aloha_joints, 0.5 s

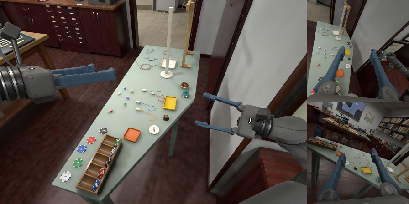R joints -42 39 38 131 -71 50 -115, 386 -321 220, 73 68 -9, 60 -56 57, 85. L joints 55 39 -39 131 -126 66 10, 475 -15 390, 38 -87 -31, -84 -46 27, 87. Camera 96 -28 629, 67 -24 -70, -35 -94 0
[0.965, 0.683, -0.674, 2.290, -2.196, 1.152, 0.177, 0.70, -0.738, 0.677, 0.655, 2.294, -1.243, 0.869, -2.015, 0.69]

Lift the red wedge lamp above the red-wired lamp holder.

[1.153, 0.619, -0.944, 1.951, -2.123, 1.303, -0.217, 0.50, -0.363, 0.885, 0.150, 2.242, -1.981, 0.498, -1.365, 0.50]
